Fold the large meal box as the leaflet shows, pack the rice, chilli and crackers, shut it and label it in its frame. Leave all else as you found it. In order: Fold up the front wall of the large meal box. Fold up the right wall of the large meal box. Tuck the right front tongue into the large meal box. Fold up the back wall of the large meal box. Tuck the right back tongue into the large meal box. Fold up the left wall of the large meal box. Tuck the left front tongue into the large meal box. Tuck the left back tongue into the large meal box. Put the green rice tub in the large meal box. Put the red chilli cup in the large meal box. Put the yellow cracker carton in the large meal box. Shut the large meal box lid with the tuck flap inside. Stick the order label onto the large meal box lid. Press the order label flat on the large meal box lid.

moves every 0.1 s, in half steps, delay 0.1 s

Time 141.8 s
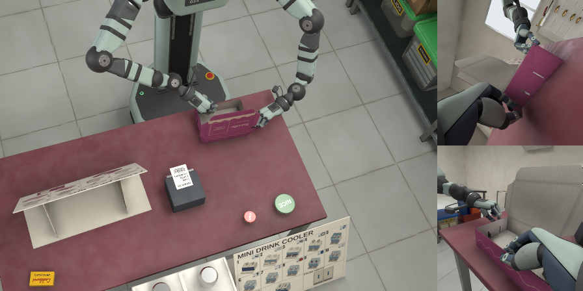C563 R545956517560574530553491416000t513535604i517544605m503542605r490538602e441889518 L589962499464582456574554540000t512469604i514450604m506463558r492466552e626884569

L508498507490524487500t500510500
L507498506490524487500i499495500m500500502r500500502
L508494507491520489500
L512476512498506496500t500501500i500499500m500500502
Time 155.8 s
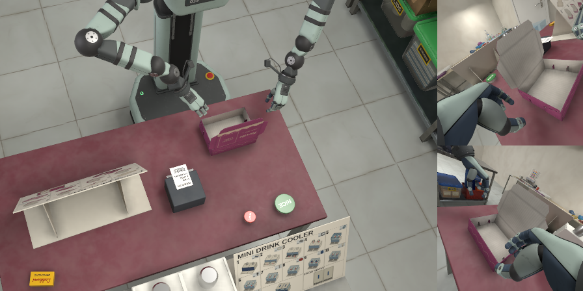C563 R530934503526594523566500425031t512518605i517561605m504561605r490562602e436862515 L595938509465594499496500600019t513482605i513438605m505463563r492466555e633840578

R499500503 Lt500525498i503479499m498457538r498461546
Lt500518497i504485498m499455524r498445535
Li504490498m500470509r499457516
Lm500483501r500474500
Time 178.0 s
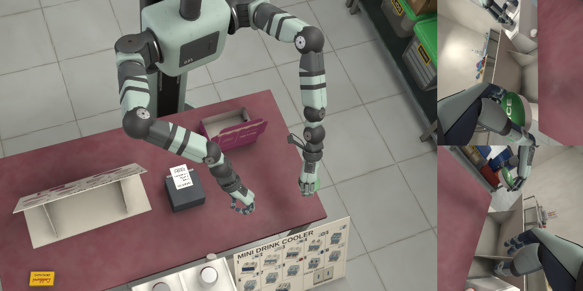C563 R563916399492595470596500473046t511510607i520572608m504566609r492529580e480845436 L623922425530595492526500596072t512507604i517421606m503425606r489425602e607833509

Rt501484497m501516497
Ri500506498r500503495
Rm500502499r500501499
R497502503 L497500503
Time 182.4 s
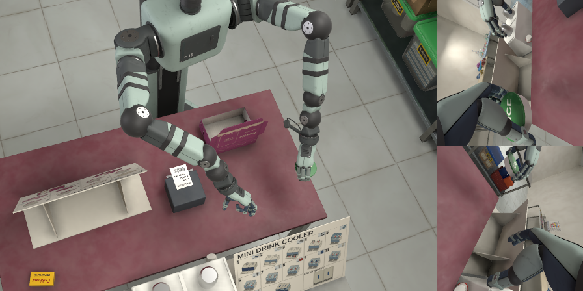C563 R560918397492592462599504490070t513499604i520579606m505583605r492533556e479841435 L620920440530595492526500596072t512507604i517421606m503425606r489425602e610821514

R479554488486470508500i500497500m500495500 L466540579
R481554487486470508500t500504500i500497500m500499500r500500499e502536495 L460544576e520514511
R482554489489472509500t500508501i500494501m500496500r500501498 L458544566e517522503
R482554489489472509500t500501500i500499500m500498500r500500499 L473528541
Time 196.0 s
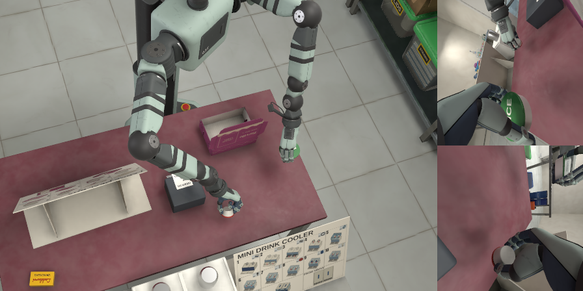C563 R557948410500585447595517527032t513517604i519562605m505562605r492536548e481852424 L610933460530595492526500597072t512507604i517421606m503425606r489425602e606830532

R492436535
R492438535
R493442532
R494464520
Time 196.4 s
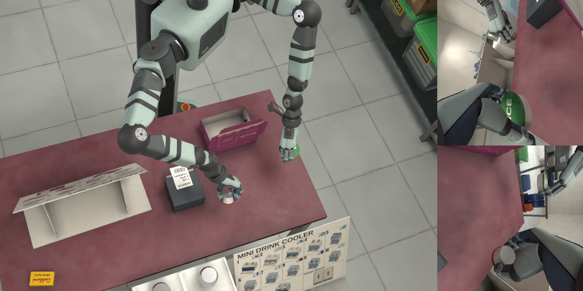C563 R555936417500585447595517527032t513517604i519562605m505562605r492536548e476848425 L610932461530595492526500597072t512507604i517421606m503425606r489425602e606830532

hold
R499498503
hold
hold
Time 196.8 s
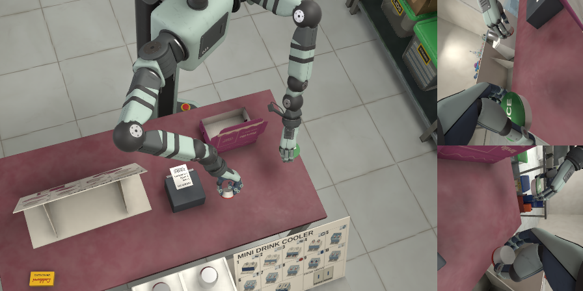C563 R555932419500585447595517527032t513517604i519562605m505562605r492536548e474847426 L610932460530595492526500597072t512507604i517421606m503425606r489425602e606830532

L502498504 B500500499
B499501498
L506498504500498500500 B498502496
L509496505 B497503494
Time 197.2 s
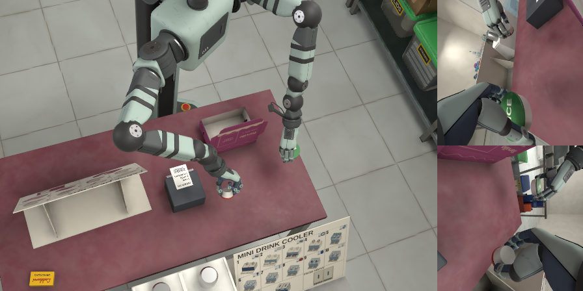C563 R554932419499585447595517527032t513517604i519562605m505562605r492536548e474847426 L610933460530595492526500596072t512507604i517421606m503425606r489425602e606830532

Rt499506499 L511496504500496500500 B496504493
L512498503 B495504491
L515498504500496500500 B495505489
L517498503499494498500 B494506488
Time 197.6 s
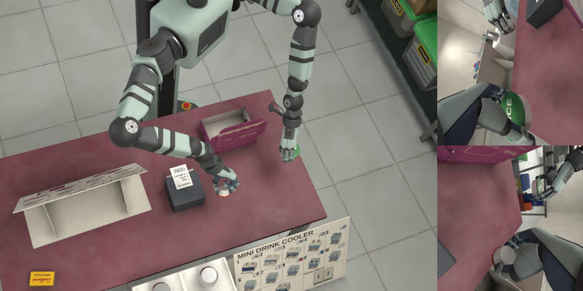C563 R550932420498585447595517524032t513517604i519561605m505562605r492536548e471847429 L610933461530595492526499596072t512507604i517421606m503425606r489425602e606830532

L519498502499494498500 B493506487
L522498505498494501500 B492507485
L524496504498494501500 B492508484
L527498505500492500500 B491508483
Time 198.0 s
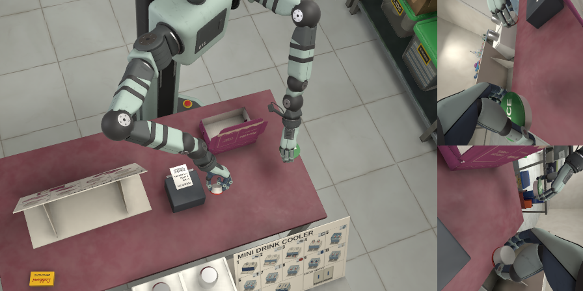C563 R544932423496585447596517520032t513517604i519561605m505562605r492536548e465847435 L610932460530595492526500597072t512507604i517421606m503425606r489425602e605831533

L528498505500492500500 B491509482
L526498504500492500500 B490509480
L528498505500492500500 B490510479
L531498505500492500500 B489510479
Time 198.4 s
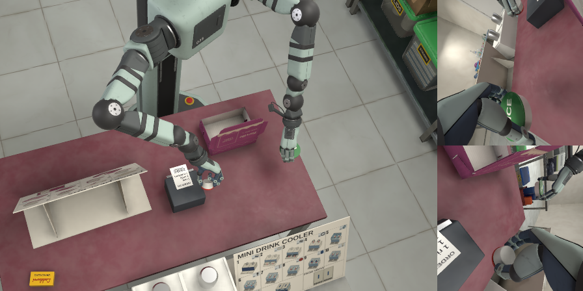C563 R536932427493585448597517515032t513517604i519561605m505562605r492536548e458847443 L611932460530595492526500597072t512507604i517421606m503425606r489425602e605832534

L533498505500492500500 B489511478
L535498504500490500500 B489511477
L533498505500490500500 B489511476
L535498504499490498500 B488511476
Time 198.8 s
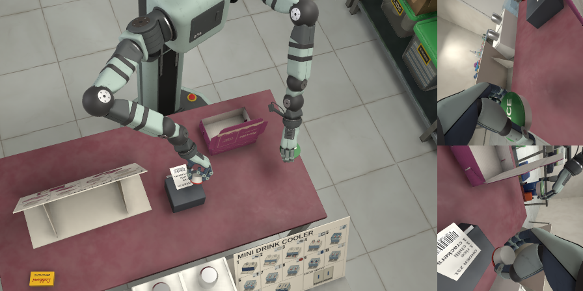C563 R526932433489585448598517507032t513517604i519561605m505562605r492536548e448847456 L611932461530595493526500597072t512507604i517421606m503425606r489425602e604833536

L535498504499490498500 B488512476
L536496506500490500500 B488512476
L538496507498490501500 B488511476
L536498506498490501500 B488511476
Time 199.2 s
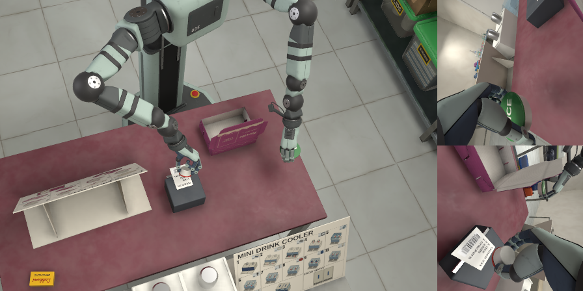C563 R517932438486585449599517501032t513517604i519561605m505562605r492536548e443847465 L611932461530595493525500597072t512507604i517421606m503425606r489425602e604834537

L535498504500490500500 B488512476
L535498504500490500500 B487512475
L536498506500492500500 B488511476
L536498506500492500500 B488511477
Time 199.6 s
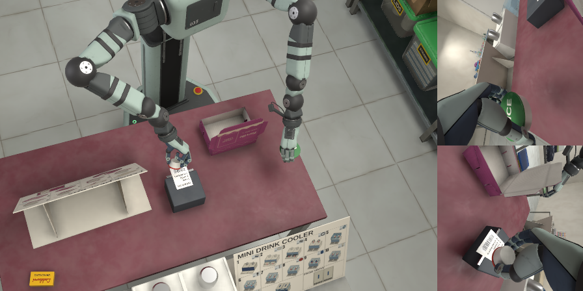C563 R508932445482585450598517494032t513517604i519561605m505562605r492536548e436847478 L611933461530595492525500597072t512507604i517421606m503425606r489425602e604835538

L533498505500490500500 B489511477
L533498505500490500500 B489510478
L532498503500492500500 B490510479
L530498504500492500500 B490510480
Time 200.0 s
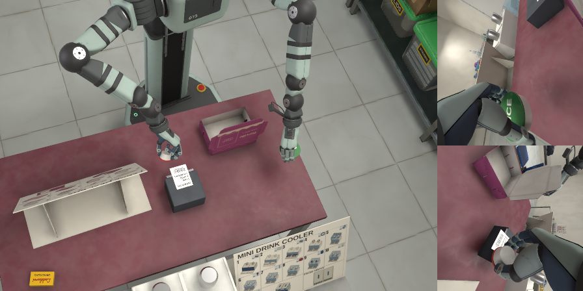C563 R500932452479585452598517487032t513517604i519561605m505562605r492536548e430847490 L611932461530595493525500597072t512507604i517421606m503425606r489425602e604836539

L528498505499492498500 B490509481
L527498505499492498500 B491508482
L524498504498494501500 B492508483
L523498503498494501500 B492508484
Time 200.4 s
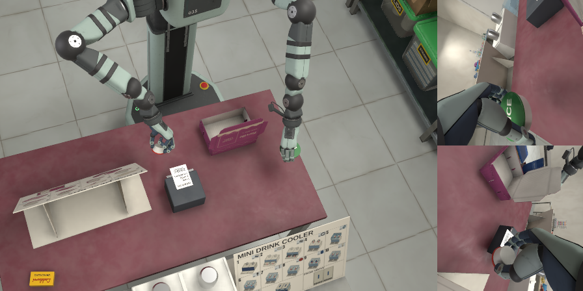C563 R494932459476585453597517481032t513517604i519561605m505562605r492536548e425847500 L611932461530595492525500597072t512507604i517421606m503425606r489425602e604837540

L523498503500494500500 B493507486
L520496504500496500500 B494506488
L515498504500496500500 B494505489
L512498503500496500500 B495504490
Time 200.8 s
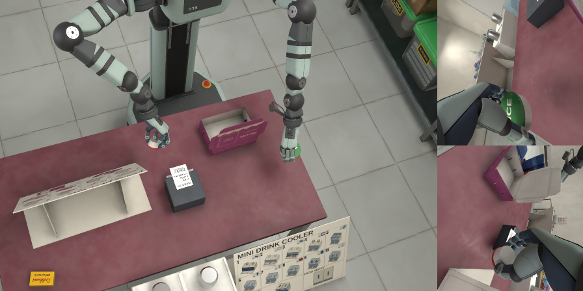C563 R490932463474585454596517477032t513517604i519561605m505562605r492536548e423847508 L611932461530595492526500597072t512507604i517421606m503425606r489425602e605837541

L511498504500496500500 B496504492
L510498502 B497503493
L510498502500498500500 B497502495
B498502497
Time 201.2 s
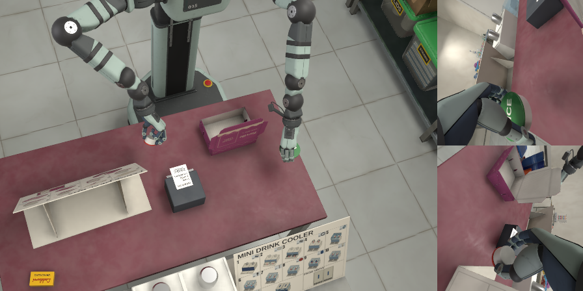C563 R487932466473585455595517475032t513517604i519561605m505562605r492536548e421847513 L611932461530595492526500597072t512507604i517421606m503425606r489425602e604838541

Rt501506499m500497499 L503498503
L502498504
hold
hold
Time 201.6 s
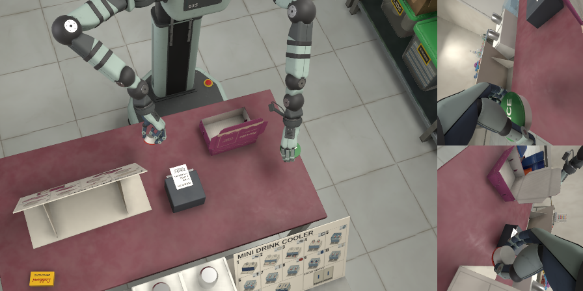C563 R487932467473585455595517475032t513517604i519561605m505562605r492536548e421847514 L611932461530595492526500597072t512507604i517421606m503425606r489425602e605838541

hold
hold
L519498546500506500500
L538498588500512500500
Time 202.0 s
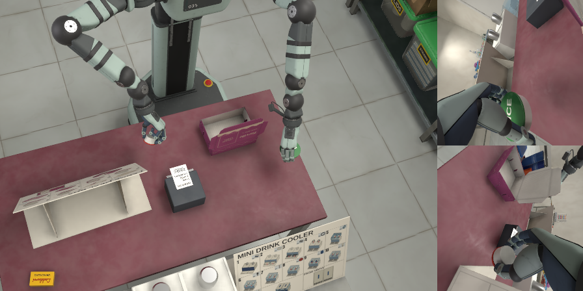C563 R487932467473585455595517475032t513517604i519561605m505562605r492536548e421847514 L611932462530595492526500596072t512507604i517421606m503425606r489425602e604838541

L547498606498512501500
L547498606498512501500
L538500601501514502500
L527502598501514502500
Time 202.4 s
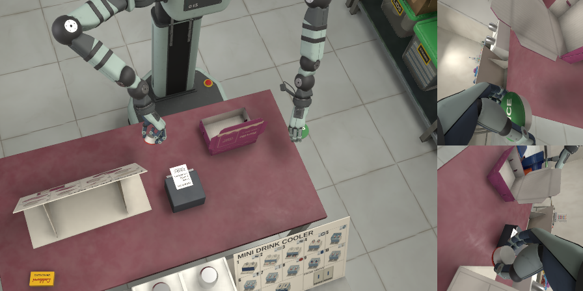C563 R487932467473585455595517475032t513517604i519561605m505562605r492536548e421847514 L621932484529595489535500594072t512507604i517421606m503425606r489425602e616829552

L504506591500514500500
L478510583500514500500e527492536
L448514574500512500500e516498521
L428518568500512500500
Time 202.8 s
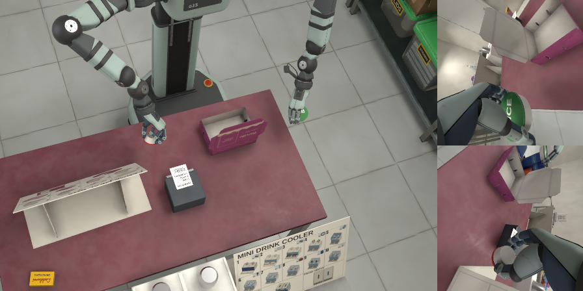C563 R487932467473585455595517475032t513517604i519561605m505562605r492536548e421847514 L620934502528595486545500589072t512507604i517421606m503425606r489425602e625826562

L418520566502514499500
L414522566503514501500
L415522563501514502500
L416520556500514500500
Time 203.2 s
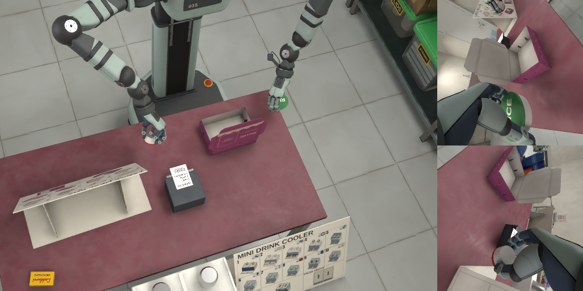C563 R487932467473585455595517475032t513517604i519561605m505562605r492536548e421847514 L602939516526595484554500584072t512507604i517421606m503425606r489425602e625827562

L422518531500512500500
L431514503500512500500
L439508464500514500500
L449502431501514502500
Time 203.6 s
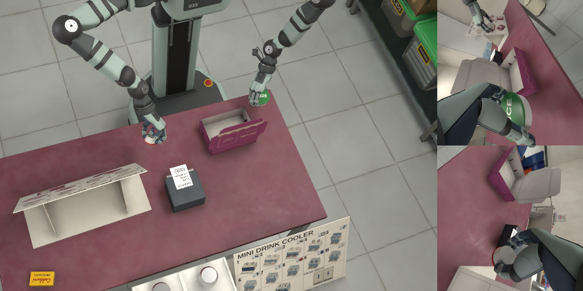C563 R487932467473585455595517475032t513517604i519561605m505562605r492536548e421847514 L584943518525595481563500578072t512507604i517421606m503425606r489425602e619833553

L454500413501514502500
L455498406500514500500e449506462
Rt499506499i500497499 L457498406498514501500e450514463
L461498410498512501500e455516468
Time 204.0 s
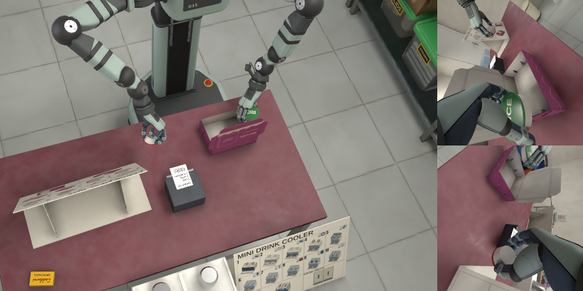C563 R487932467473585455595517475032t513517604i519561605m505562605r492536548e421847514 L575943500522595479570500572072t512507604i517421606m503425606r489425602e610833546

L477496445
L492496484500502500500
hold
hold
